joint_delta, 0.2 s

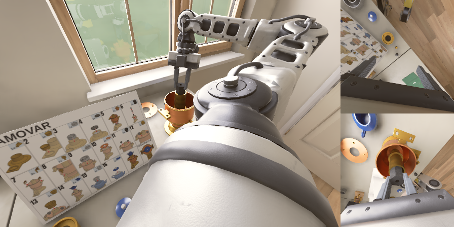R joints 74 116 -70 107 -68 96 81, 222 -505 258, -2 25 -97, -100 -5 1, 32. L joints 106 34 -85 107 -73 99 -105, 390 103 320, 0 0 -100, 0 100 0, 110. Torso joints 400. Base. Head -66 43. Camera 74 -75 527, 30 -66 -69, -91 -41 0

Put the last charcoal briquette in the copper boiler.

R497501487502497485496468 B500500500
